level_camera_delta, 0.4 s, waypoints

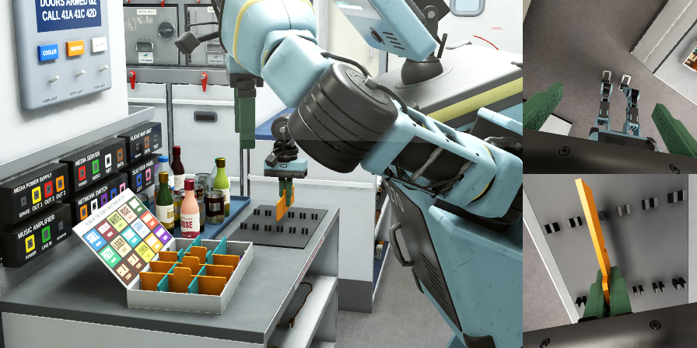R 64 567 1927, 0 100 -1, -96 1 27, 3. L -26 204 1058, 0 100 0, -9 0 100, 110. Base. Camera 639, 0 25 97, 100 0 0

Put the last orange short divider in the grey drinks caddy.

R475457464501521499497 L500500500 B500500500
